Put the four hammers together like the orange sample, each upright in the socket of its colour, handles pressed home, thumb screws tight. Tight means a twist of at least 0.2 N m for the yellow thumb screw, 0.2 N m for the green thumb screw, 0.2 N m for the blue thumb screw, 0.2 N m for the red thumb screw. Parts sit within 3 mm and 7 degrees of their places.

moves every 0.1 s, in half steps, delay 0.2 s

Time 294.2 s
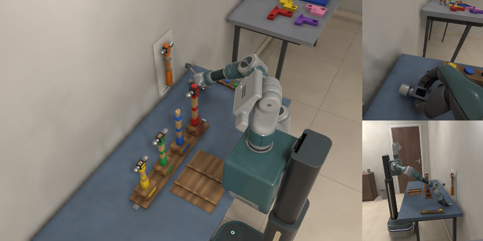C548 R507817606462587533565500576023t515528624i524566625m506566625r490540563l479539557e563727529

Rr500500497
Rr500500497l500500498
hold
Rr500501497l500500498
R499494498
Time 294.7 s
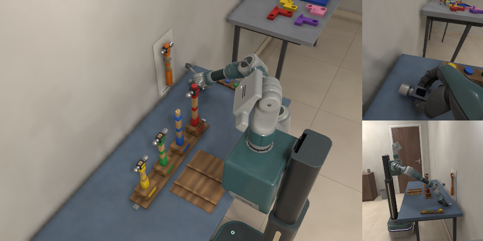C548 R507817606462587533565500576023t515528624i524566625m507566625r490540559l479540553e563727529

hold
Rt503524492r499501499l500501499
hold
hold
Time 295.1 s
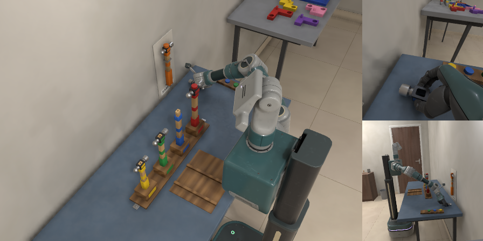C548 R507817607462587532565500576023t515528624i524566625m507566625r490541557l479540552e563727529

R501486496r500502499l500501499
R501468496500502500500
R500438492499510502500e509466504
R497408482497520503500
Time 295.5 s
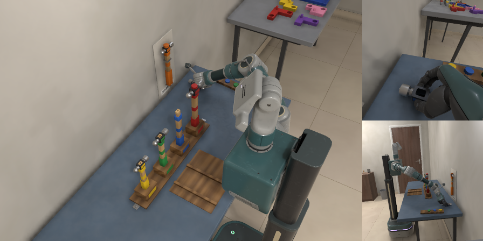C548 R507815606462587533565500576023t515528624i524566625m507566625r490542556l478541551e564726530

R491392469497528503500
R486392458497530503500
R479396446497532505500
R476402436497534505500
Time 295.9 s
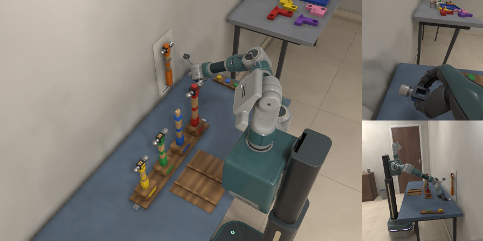C548 R506797603466587537576503565023t515528624i524566625m507566625r490543556l478542551e567716530

R471408427497534505500
R467414420497534503500
R464420415497536503500
R463424413497538505500e452470493
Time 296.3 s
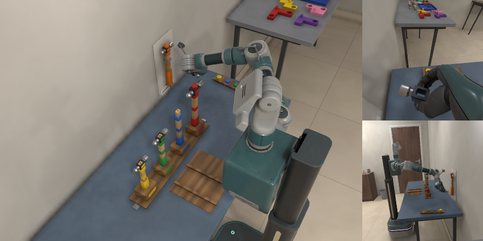C548 R501777590472586542589507545023t514528624i524566625m507566625r490543556l478542551e564709530

R463426411499538504500e447468490
R462428407499536504500e442466487
R459432405499536504500t505524492e436454480
R459436405499538504500e432440471
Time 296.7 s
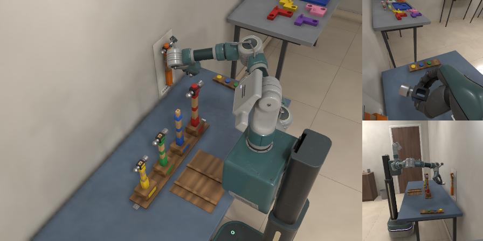C548 R494762573482586548598510520023t515528624i524566625m507566625r490543556l478542551e554702528

R461438403499538504500e432436465
R464440400499538504500e439440461
R467444397499536504500e440438455
R469448395499536504500e443446453
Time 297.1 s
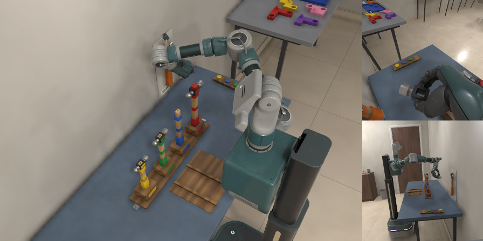C548 R486749553492586551599513493023t516528624i524566625m507566625r490543556l478542551e541689521

R474454391505536503500e448454454
R479464387513536501500e447460452
R486474381520534498500e448460448
R493484379522532498500e450466447
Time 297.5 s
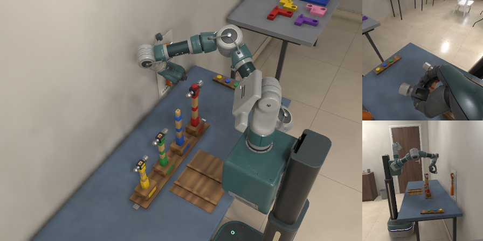C548 R481739532504584554594516469023t516528624i524566625m507566625r490543556l478542551e531678511

R504496381520530497500e459476455
R513510382516526498500t502524492e468486465
R519526395511518501500e477494475
R522540413506508507500
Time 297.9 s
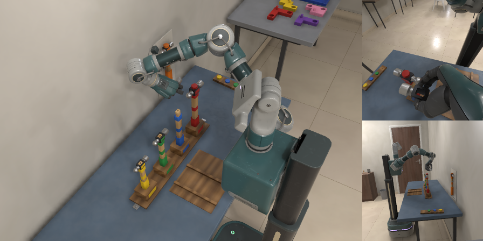C548 R480736508518575564585520452023t516528624i524566625m507566625r490543556l478542551e523672502

R517542443
R509536473501502504500
R502524491
R499510496500500500500
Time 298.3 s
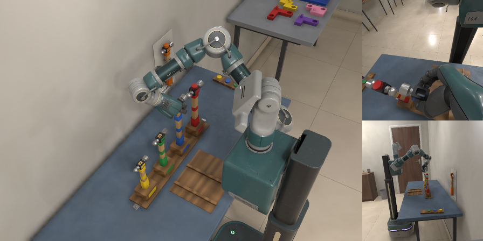C548 R484744494519573566582525448023t515528624i524566625m507566625r490543556l478542551e520673500

hold
R501496496
hold
R504498499
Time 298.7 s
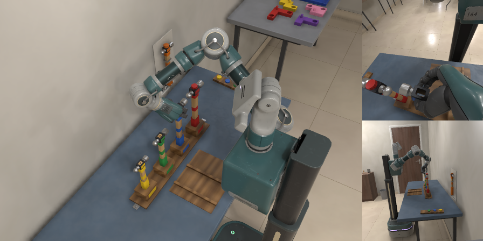C548 R484746493519573566581525448023t515528624i524566625m507566625r490543556l478542551e520673500

R508500500502498499500
R513500501504498501500
R513498501504498501500
R510498499
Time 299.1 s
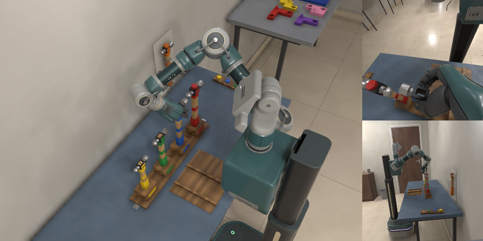C548 R486747494519572567582526449023t515528624i524566625m507566625r490543556l478542551e521673500

R506498498
hold
hold
hold
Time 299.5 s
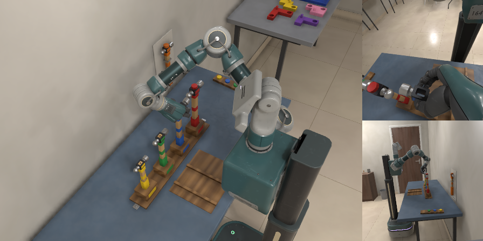C548 R487747494518571568582527450023t515528624i524566625m507566625r490543556l478542551e522673501

hold
hold
R501500496502500499500
hold
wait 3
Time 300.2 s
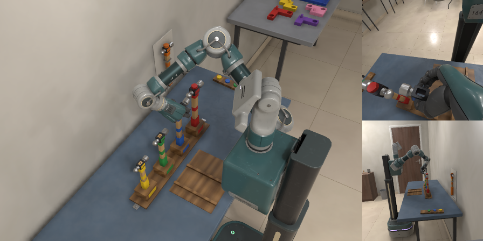C548 R487747494518571568582527450023t515528624i524566625m507566625r490543556l478542551e521673501

R498498501499500498500
R495498504
R493500504499500498500
R493500504497500497500
R493500504
R495500504499502498500
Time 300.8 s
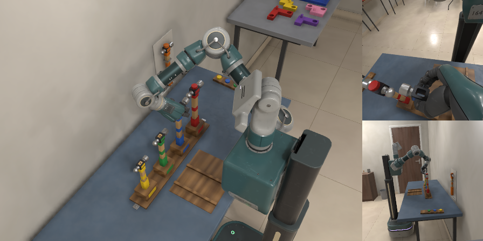C548 R486747496519571567583525449023t515528624i524566625m507566625r490543556l478542551e520674501

R498502501
R499504498
R500504500
R499502504
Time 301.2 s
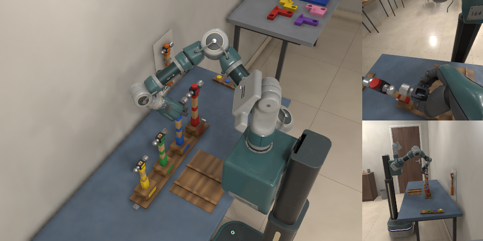C548 R485748497521572566582523448023t516528624i524566625m507566625r490543556l478542551e520675501

R501498496
hold
R500498494
hold
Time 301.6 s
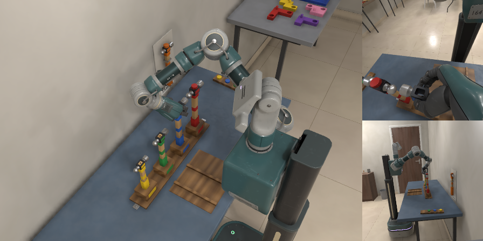C548 R485748497521572566582523448023t516528624i524566625m507566624r490543556l478542551e520675501

hold
hold
R501496496
R501492496
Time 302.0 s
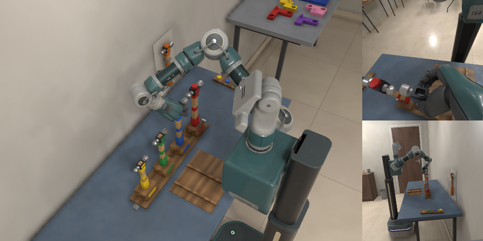C548 R485748497521572566582523448023t516528624i524566625m507566624r490543556l478542551e520675501

hold
R501494498
hold
hold
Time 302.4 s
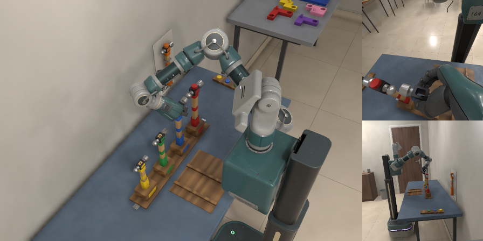C548 R485747497521572566582523448023t515528624i524566625m507566625r490543556l478542551e520675501

hold
R497498490502500499500
R496498485504500499500
R495498483505500496500
R496496485
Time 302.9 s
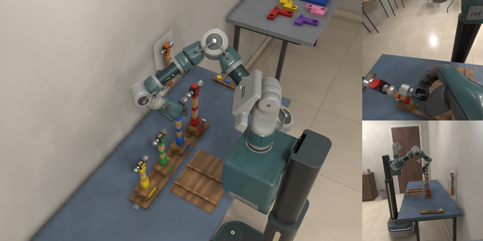C548 R484747495521571567583524449023t515528624i524566625m507566625r490543556l478542551e519675500

R499498488502500499500
hold
hold
hold
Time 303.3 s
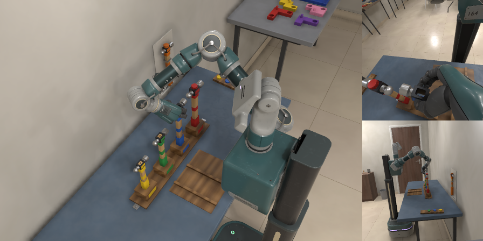C548 R484747494522570568583524449023t515528624i524566625m507566625r490543556l478542551e517675499

hold
R499500496
R499504496
R501508498
R502506499
R501500502
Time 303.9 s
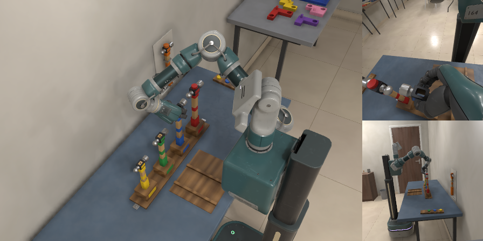C548 R484748494522570568583524449023t515528624i524566625m507566625r490543556l478542551e517675499

R499498502
R499498504
R499500504498500499500
R499500504490500494500t502524491i499488497
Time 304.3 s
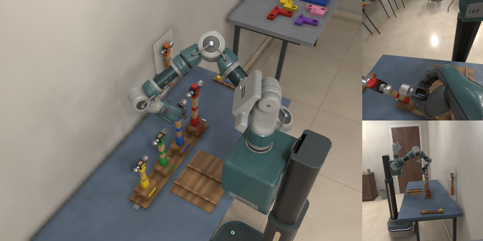C548 R484749495522570568583524449023t515528624i524566625m507566625r490543556l478542551e517676499

R499500502483498492500
R499502502481500493500
R501498498502500501500
R501498496
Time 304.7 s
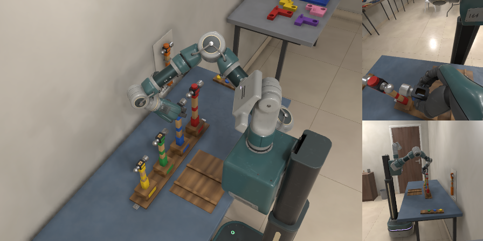C548 R483749496524574562584516448023t516529624i524566625m507566625r490543556l478542551e517678501

R500498494507500502500
hold
hold
Rt502523492m499488495
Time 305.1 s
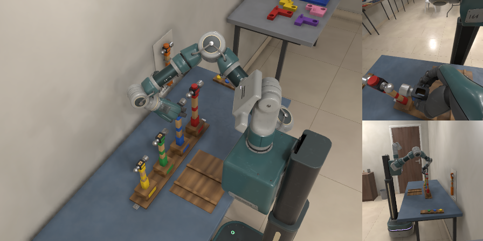C548 R483749495524573564583519448023t515529624i524566626m507567625r490543556l478542551e517677500

hold
R499496498501502498500
R499494498501506496500
hold
R499496496499502498500
hold
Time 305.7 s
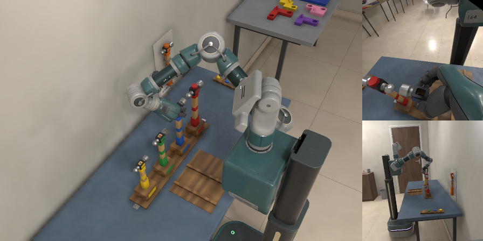C548 R483748496527572564582517446023t515529624i524566625m506567625r490543556l478542551e517678500

hold
hold
R501498502489500497500
R499500504475500492500
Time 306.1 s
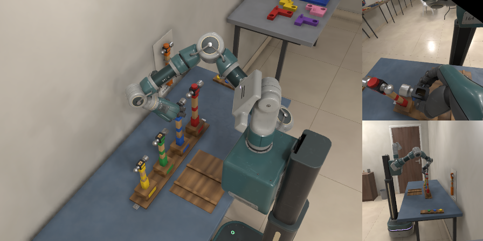C548 R483748496527572563582517446023t515529624i524566625m506567625r490543556l478542551e516678500

R498502507470500490500
R499502502476500490500
R498498501481500493500e494508500
R499498498484500494500e491494490
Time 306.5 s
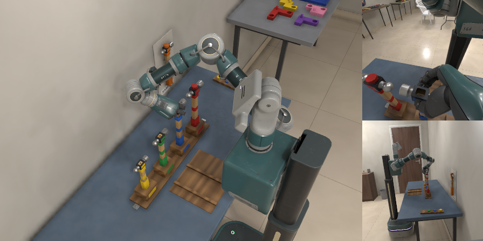C548 R483749497532581549583501444023t515529624i524566625m506566625r490543556l478542551e517682503

R501500496489500497500
R502506493
R501508496
R501508496
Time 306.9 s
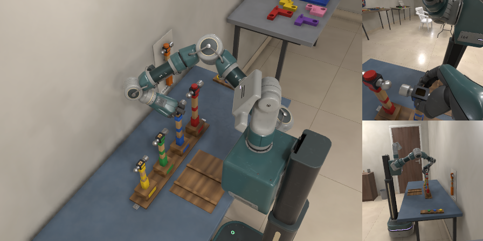C548 R483750496534584542583494444023t515529624i524566625m506566625r490543556l478542551e516681502

R501508496
R501508496
R501506496
R501506496
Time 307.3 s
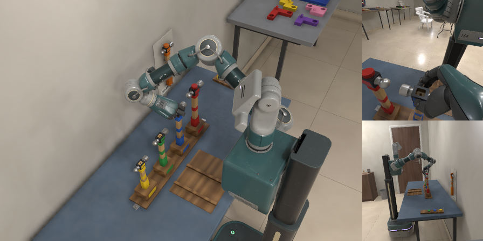C548 R483753496535584542583494444023t515529624i524566625m506566625r490543556l478542551e516683503

R501508496
R501508496
R501508496
R501508496
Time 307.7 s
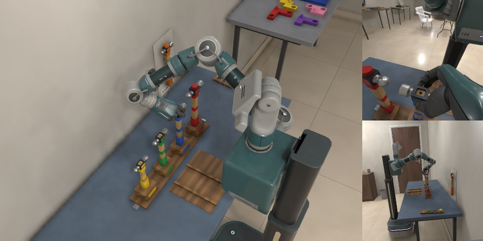C548 R483754496534584542583494444023t515529624i524566626m506566625r490543556l478542551e515684503

R501508496
R501498498
hold
hold
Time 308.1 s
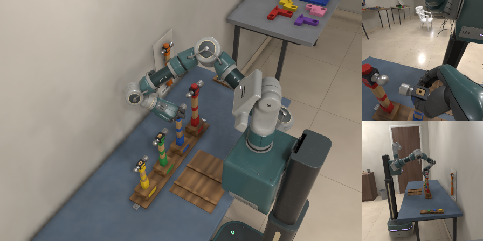C548 R483755496534584543583495444023t516529624i524566626m506566625r490543556l478542551e515684503

R501498496
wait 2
R501500498t502520494i498489497m500489496
Rt501508498i499495499m500495498
Rt500499500i500501500m500501500
